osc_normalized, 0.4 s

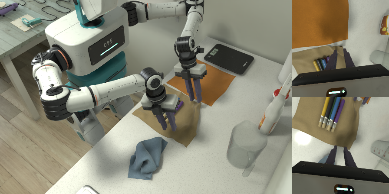R 521 -68 981, 25 13 -96, 91 30 28, 29. L 512 144 957, 36 -6 -93, 93 6 35, 26. Base. Camera 864 -595 1837, -44 51 -74, 77 64 -3

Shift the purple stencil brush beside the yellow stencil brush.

[-0.125, -0.081, 0.086, -0.077, 0.064, 0.350, 0.49, -0.026, -0.061, 0.047, 0.023, 0.085, 0.000, 0.59, 0.000, 0.000, 0.000]
